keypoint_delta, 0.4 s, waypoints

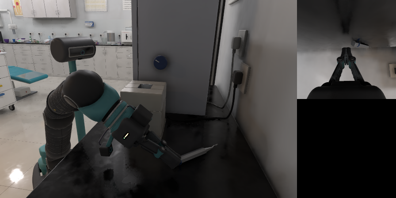R 52 255 329, 78 60 -16, 20 0 98, 0. Camera 1242, 0 35 94, 100 -1 0

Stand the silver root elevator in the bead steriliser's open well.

R493479509514490492509490573
